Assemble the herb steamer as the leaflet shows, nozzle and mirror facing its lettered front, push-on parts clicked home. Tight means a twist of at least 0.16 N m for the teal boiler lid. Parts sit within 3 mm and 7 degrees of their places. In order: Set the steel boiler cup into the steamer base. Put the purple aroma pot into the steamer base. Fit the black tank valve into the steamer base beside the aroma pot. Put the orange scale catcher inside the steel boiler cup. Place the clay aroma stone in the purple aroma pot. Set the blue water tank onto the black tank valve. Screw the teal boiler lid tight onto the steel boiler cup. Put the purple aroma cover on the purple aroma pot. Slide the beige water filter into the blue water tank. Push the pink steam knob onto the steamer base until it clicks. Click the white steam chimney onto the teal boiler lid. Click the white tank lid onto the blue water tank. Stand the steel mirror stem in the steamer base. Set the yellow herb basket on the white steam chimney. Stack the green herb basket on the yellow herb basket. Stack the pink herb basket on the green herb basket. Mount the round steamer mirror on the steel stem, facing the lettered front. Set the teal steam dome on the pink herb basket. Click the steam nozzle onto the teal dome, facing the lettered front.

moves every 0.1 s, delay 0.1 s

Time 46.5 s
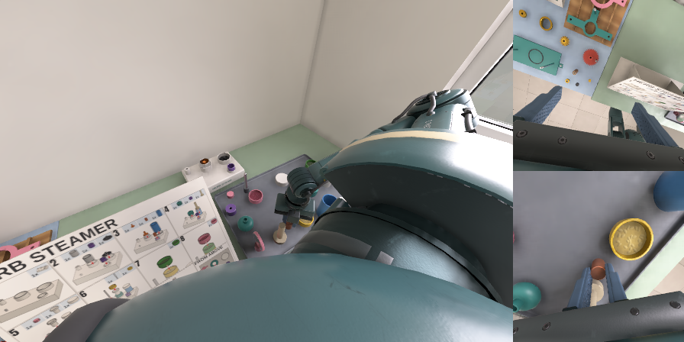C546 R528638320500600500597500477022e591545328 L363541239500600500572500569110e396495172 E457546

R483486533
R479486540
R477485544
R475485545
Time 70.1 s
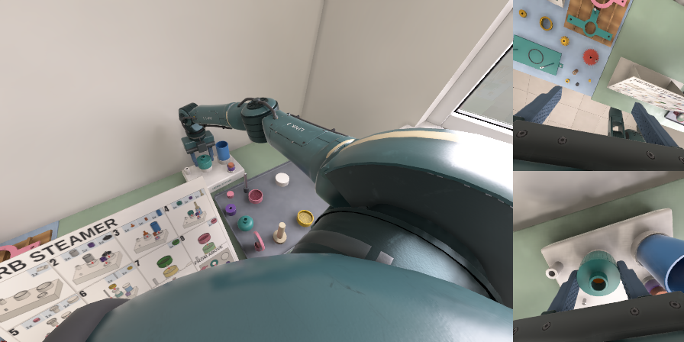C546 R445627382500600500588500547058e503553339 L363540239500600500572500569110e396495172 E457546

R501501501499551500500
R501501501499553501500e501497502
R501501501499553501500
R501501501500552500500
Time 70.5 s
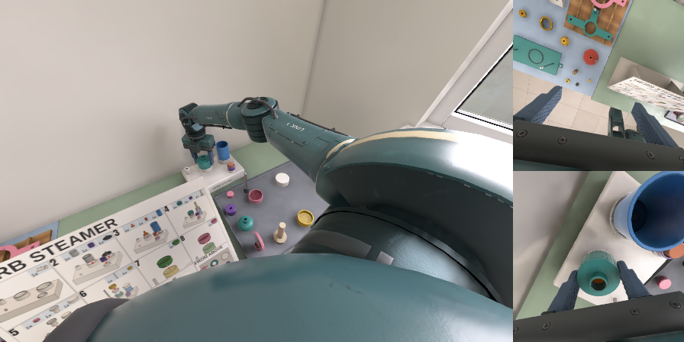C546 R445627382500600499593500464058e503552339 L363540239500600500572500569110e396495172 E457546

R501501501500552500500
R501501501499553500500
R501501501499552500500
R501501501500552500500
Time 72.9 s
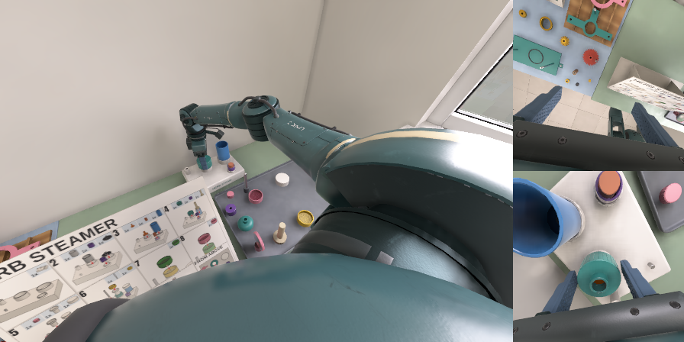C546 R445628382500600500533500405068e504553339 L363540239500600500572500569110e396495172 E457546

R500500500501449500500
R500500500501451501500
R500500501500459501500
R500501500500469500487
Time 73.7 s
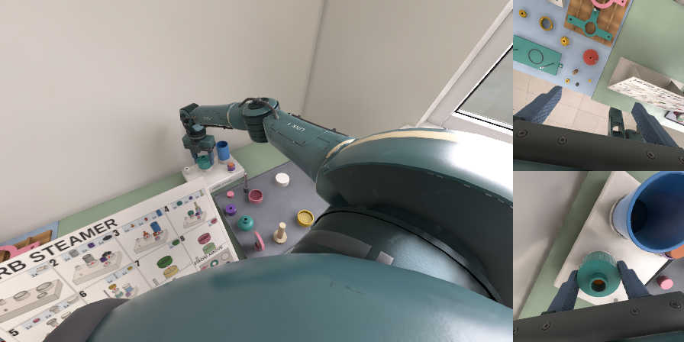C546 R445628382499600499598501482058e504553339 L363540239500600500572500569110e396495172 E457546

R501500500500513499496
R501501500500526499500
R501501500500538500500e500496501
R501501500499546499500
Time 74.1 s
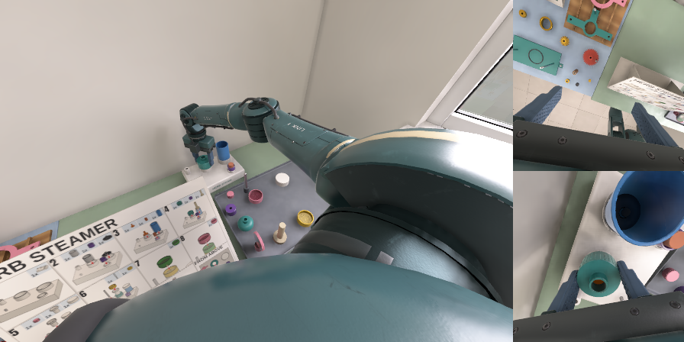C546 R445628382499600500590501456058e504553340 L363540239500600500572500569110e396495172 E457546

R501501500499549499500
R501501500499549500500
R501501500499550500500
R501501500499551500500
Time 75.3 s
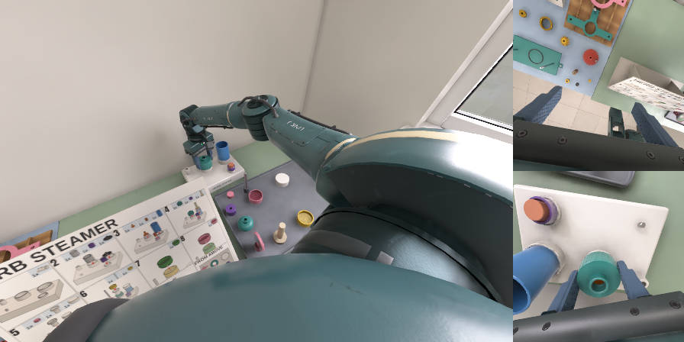C546 R445629382500600501445500417057e504552340 L363541239500600500572500569110e396495172 E457546

hold
R500500500
hold
R499500499500497500500
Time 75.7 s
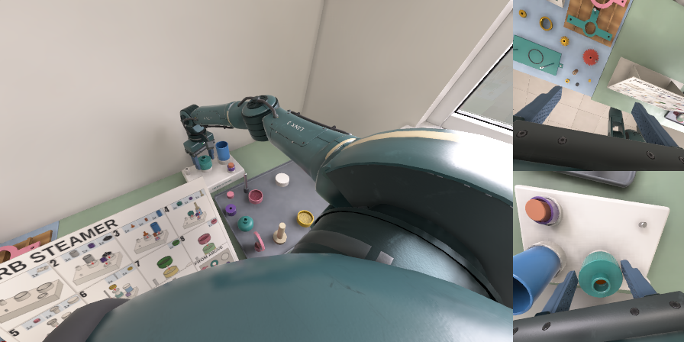C546 R446629382500600500445500417068e504552339 L363541239500600500572500569110e395495172 E457546

R500500500500487500500
R500500500500475500500
R500500500500463500500
R500500500501454500500
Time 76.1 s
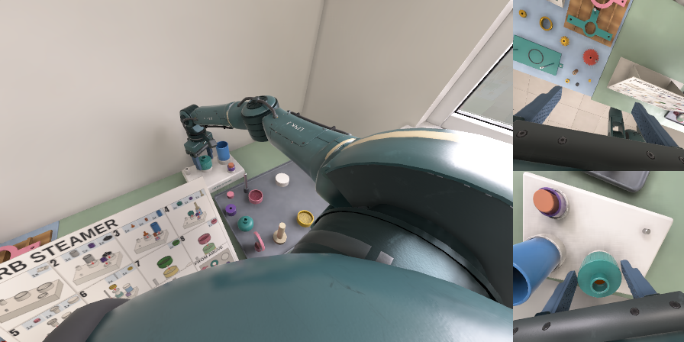C546 R446629382500600500462500408068e504553339 L363541239500600500572500569110e396495172 E457546

R500500500501451501500
R500500501500450500500
R500500501500450500500
R499500500500450500500
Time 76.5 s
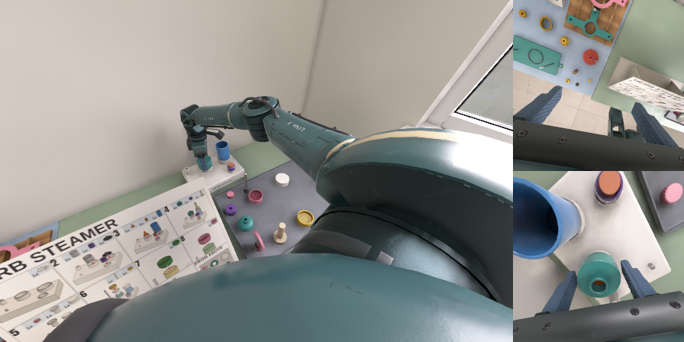C546 R446629382500600500533500406068e504553339 L363541239500600500572500569110e395495172 E457546

R500500500501450500500
R500500500501451500500
R500500500500458500500
R500500500500468500486
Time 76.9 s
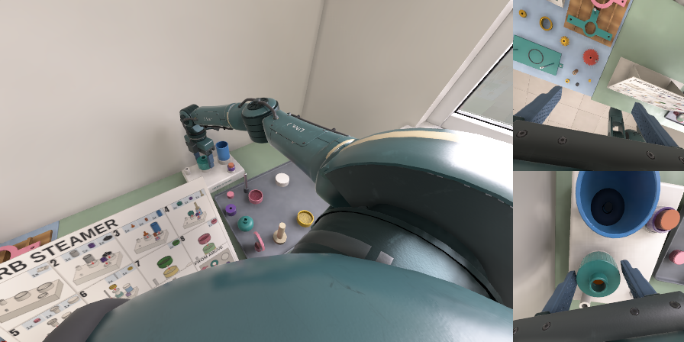C546 R445629382500600500588500453068e504554339 L363541239500600500572500569110e395495172 E457546

R500500500500482500500
hold
hold
R501500500500503500500
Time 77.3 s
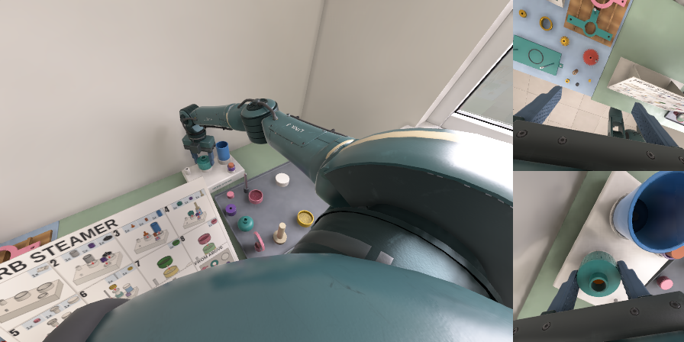C546 R445629382500600499598500483058e503554339 L363541239500600500572500569110e396495172 E457546

R501501500500513500500
R501501500500526500500
R501501500500538500500
R501501500499546500500
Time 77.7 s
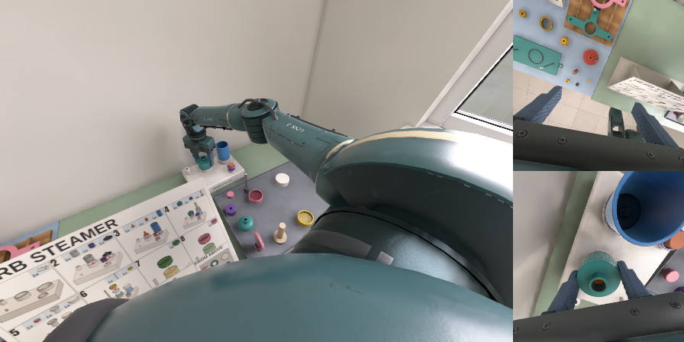C546 R445629382500600500593500464058e503554339 L363541239500600500572500569110e396495172 E457546

R501501500499550500500e500496501
R501501500499550500500
R501501500499550499500
R501501500499550499500
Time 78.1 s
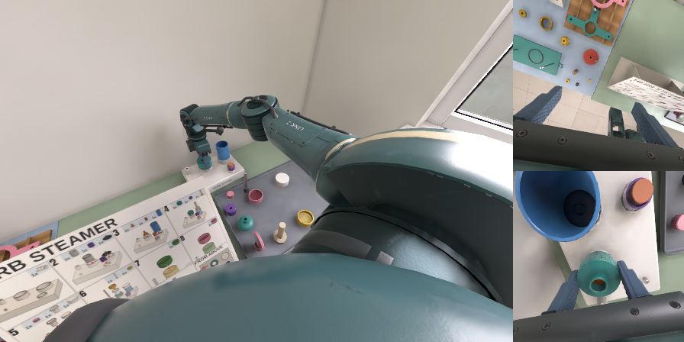C546 R445628382499600500546500411058e504552340 L363540239500600500572500569110e396495172 E457546

R501501500499550500500
R501501500499549500500
R501501500499542500500
R501501500499532500500
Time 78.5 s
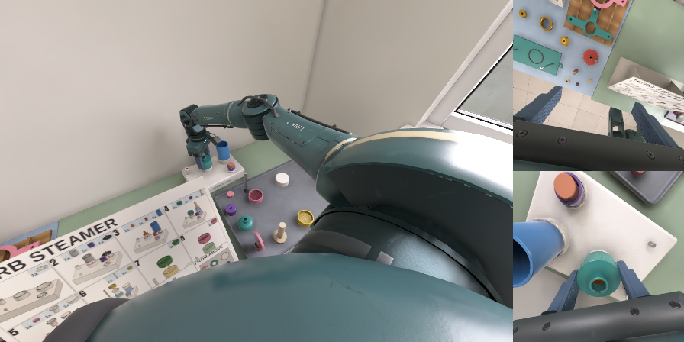C546 R445628382499600501473500404058e504552340 L363540239500600500572500569110e396495172 E457546

R501501500499518500500
hold
R501501500499501500500
hold
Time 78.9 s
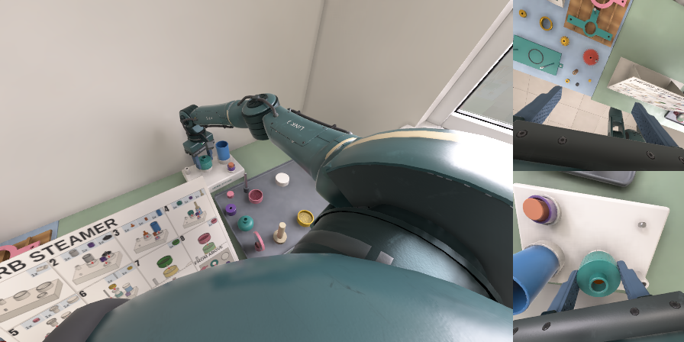C546 R445628382500600501445501416058e504552340 L363540239500600500572500569110e396495172 E457546

R501501500499500500510
hold
hold
hold
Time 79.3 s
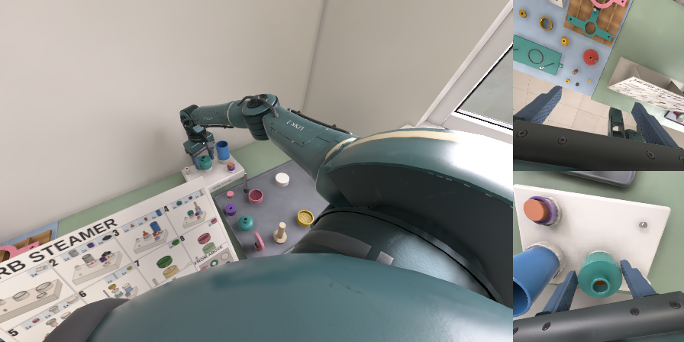C546 R446629382500600500445500417068e504552340 L363540239500600500572500569110e396495172 E457546

R499499499499497500500
R500499500500487500500
R500499500500475500500
R500499501500463500500
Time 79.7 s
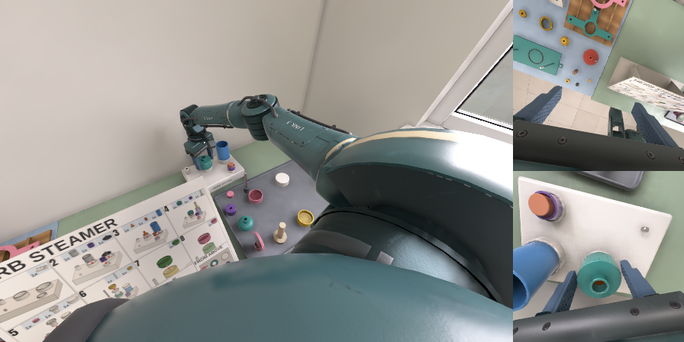C546 R446629382500600500457500410068e504552340 L363540239500600500572500569110e396495172 E457546

R500500500501454500500
R500500500501451500500
R500500501500450500500
R499500501500450500500
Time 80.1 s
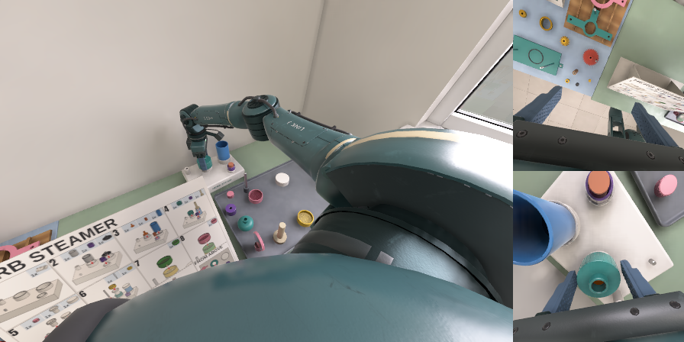C546 R446628382500600500533500405068e503553339 L363540239500600500572500569110e396495172 E457546

R499500500501450501500
R500500500501450501500
R500500500500451500500
R500500500500458500500
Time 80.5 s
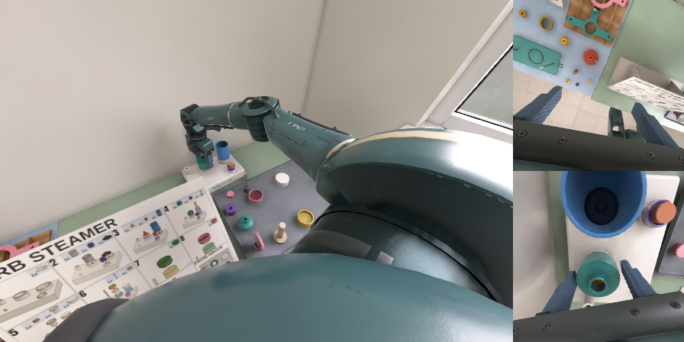C546 R445628382499600499588500453068e504553339 L363540239500600500572500569110e395495172 E457546

R500501500500468500487
R500501500501482500500
hold
R501500499
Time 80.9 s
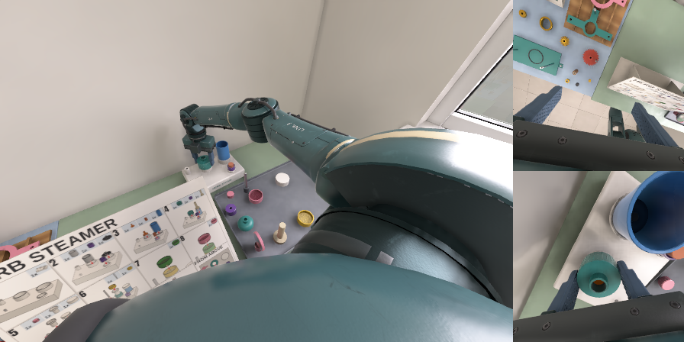C546 R445628382499600500598501482058e504553339 L363540239500600500572500569110e396495172 E457546

R501500499499503500500
R501501499499513500496
R501501499500526500500
R501501499499538500500
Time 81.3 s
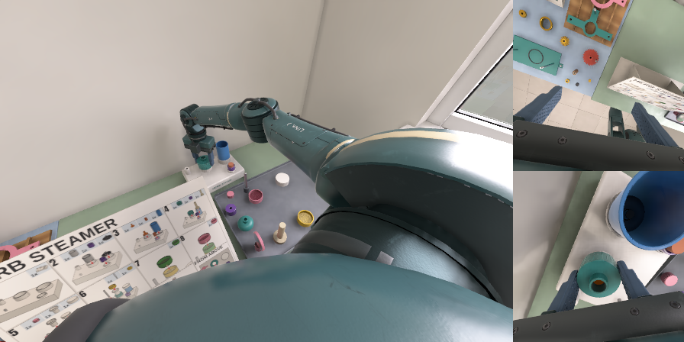C546 R445628382499600500595501469058e503553339 L363540239500600500572500569110e396495172 E457546

R501501499499547500500
R501501499499550500500
R501501499499550500500
R501501499499550500500e499497500
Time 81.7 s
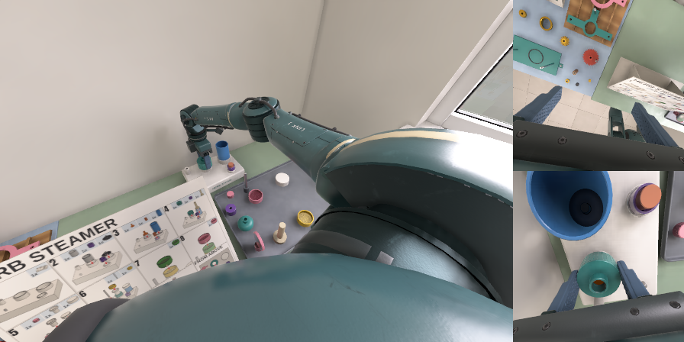C546 R445629382499600500554501416058e504553340 L363540239500600500572500569110e396495172 E457546

R501501499498550500500
R500501499498550500500
R500501499498549500500
R500501499498542500500
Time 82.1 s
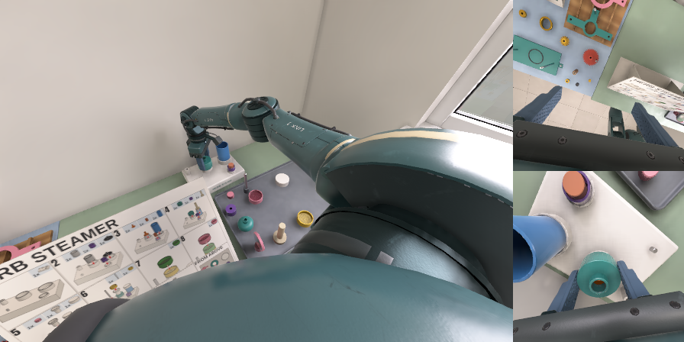C546 R445630382500600501473501404058e504553340 L363541239500600500572500569110e395496172 E457546

R500501500498532500500
R500501500499518500500
hold
hold
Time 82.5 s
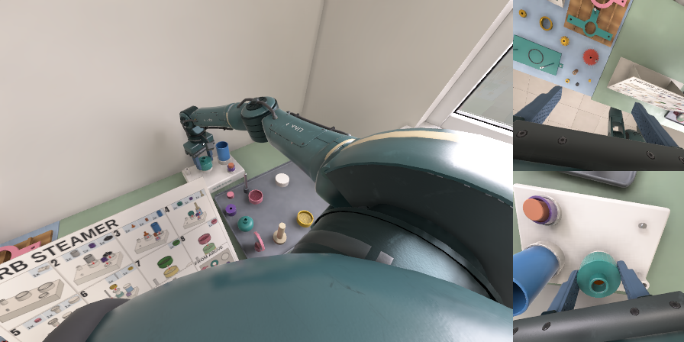C546 R445630382500600501445501417057e503553339 L363541239500600500572500569110e395496172 E457546

hold
R501500500499500500511
hold
hold
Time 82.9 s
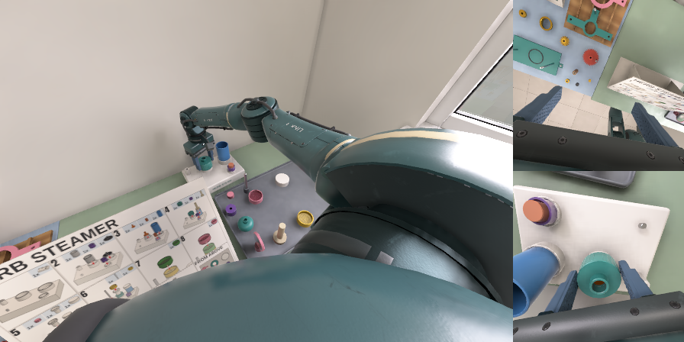C546 R446630382500600500445500417068e503553339 L363541239500600500572500569110e395496172 E457546

R499500500
R499500500500493501500
R500499500500481501500
R501499501501468500500
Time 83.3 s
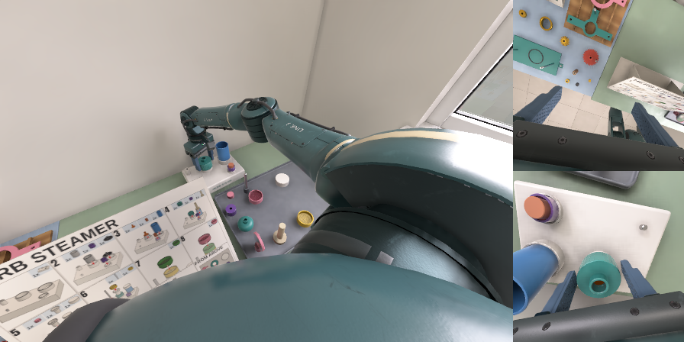C546 R446630382500600500452500413068e503553339 L363541239500600500572500569110e396496172 E457546

R500499500501458500500
R499500500500452500500
R500500501500450500500
R500500500501450500500
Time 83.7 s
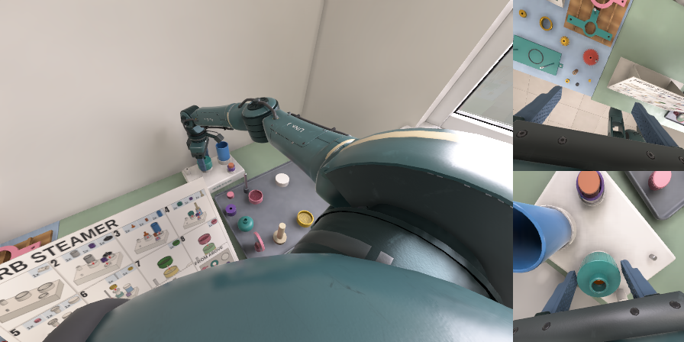C546 R446629382500600500514500401068e504553339 L363541239500600500572500569110e395495172 E457546

R500500500501450500500
R499500500500450500500
R499501500500450500500
R500501500501454500500
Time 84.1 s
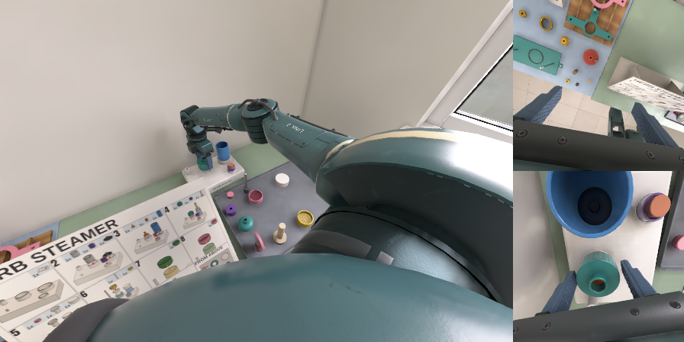C546 R445629382500600499578500438068e503554339 L363541239500600500572500569110e395495172 E457546

R500500501501463500500
R500499501500475500486
R500500499500489500500
R500500500
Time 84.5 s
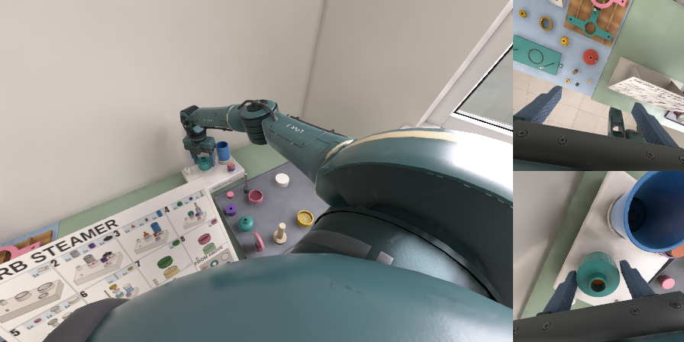C546 R445629382500600500598500481061e503554339 L363541239500600500572500569110e395496172 E457546

hold
R501500500500507500500
R501501500499519500500
R501501500499532500500
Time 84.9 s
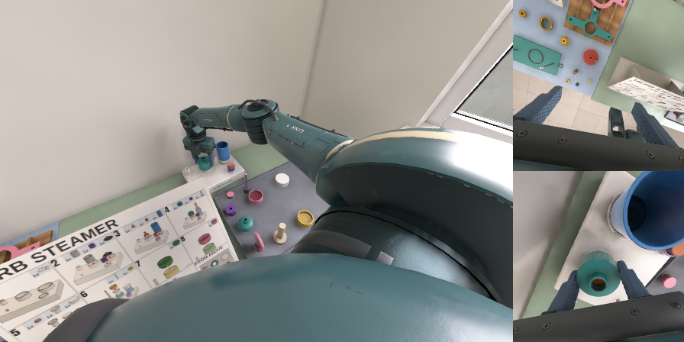C546 R445630382500600500597500474058e503554339 L363541239500600500572500569110e396496172 E457546

R502501500499543500500
R502501500499549500500
R502501500499550499500
R502501500499550499500e499496500
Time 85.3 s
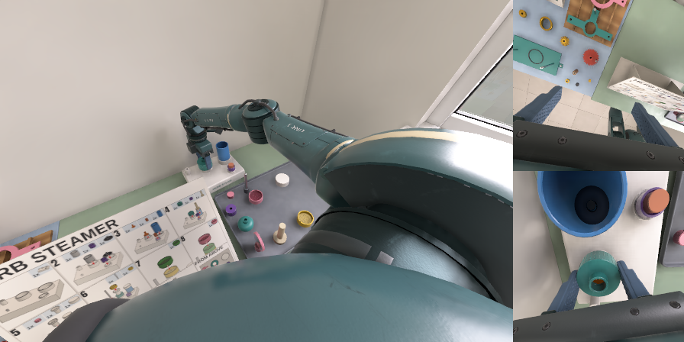C546 R445630382499600500553500415058e504554339 L363541239500600500572500569110e396496172 E457546

R502501500499550499500
R502501499499551499500
R502501499499550500500
R502501499499545500500
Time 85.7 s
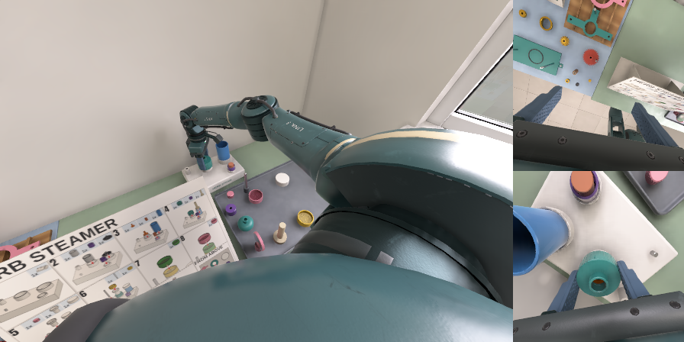C546 R445629382499600501490501400058e504552339 L363540239500600500572500569110e396495172 E457546

R502501499498538500500
R502500499498526500500
hold
R502500499499503500500
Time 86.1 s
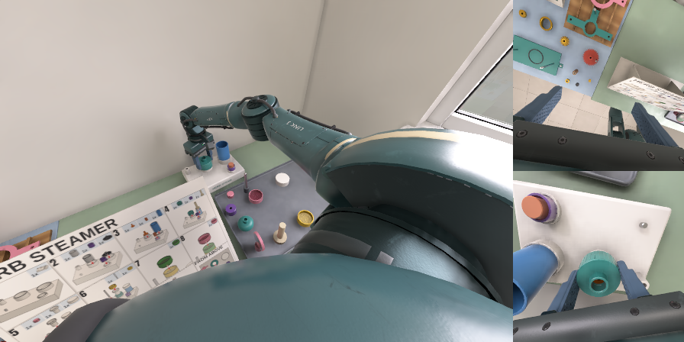C546 R445629382500600501445500416058e504552340 L363541239500600500572500569110e396495172 E457546

hold
hold
hold
R502500499499499500511
hold
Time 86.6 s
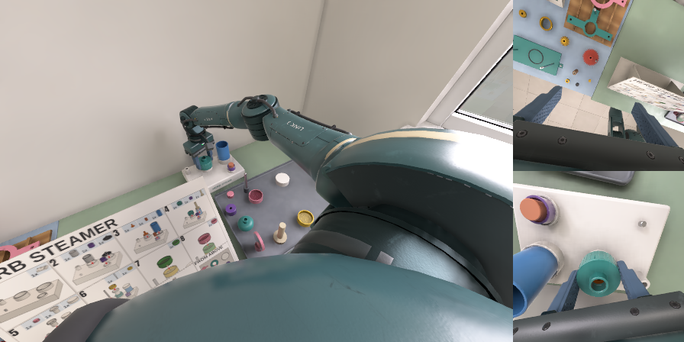C546 R446629382500600501444501417061e504552340 L363541239500600500572500569110e396495172 E457546

hold
R499500500499500500500
R499500500499493500500
R499499499500481500500
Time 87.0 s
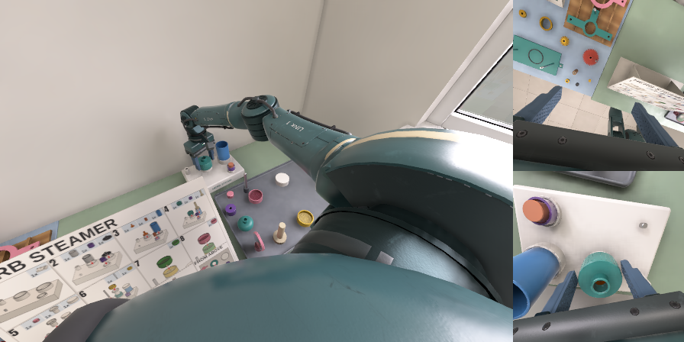C546 R446629382500600500446500416068e504552339 L363540239500600500572500569110e396495172 E457546

R500499500501468500500
R500499501501457500500
R500500501500452500500
R500501500500450500500
